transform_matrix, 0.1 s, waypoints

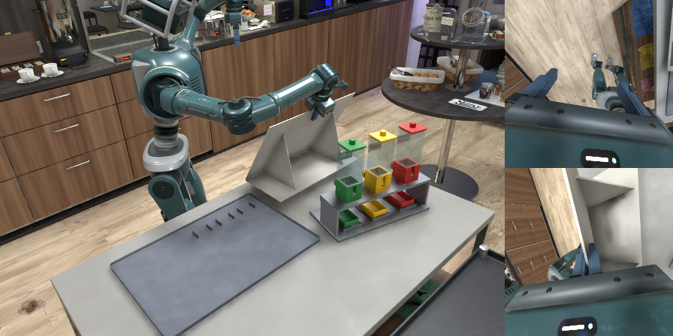R 535 -214 267, -7 54 -84, 50 -70 -50, 3. L 300 291 430, 0 0 -100, 0 -100 0, 110. Base. Camera 268 -1509 831, 3 86 -50, 100 -7 -6
right matrix: 0.861 0.504 -0.074 0.535 0.459 -0.705 0.541 -0.214 0.220 -0.500 -0.838 0.267; gripper: 0.003
left matrix: 1.000 0.001 0.000 0.300 0.001 -1.000 0.001 0.291 0.000 -0.001 -1.000 0.430; gripper: 0.110
base: 0.000 0.000 0.000

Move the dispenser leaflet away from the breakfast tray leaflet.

right matrix: 0.864 0.500 -0.061 0.553 0.449 -0.708 0.546 -0.198 0.230 -0.499 -0.836 0.257; gripper: 0.000
left matrix: 1.000 0.001 0.000 0.301 0.001 -1.000 0.000 0.291 0.000 0.000 -1.000 0.429
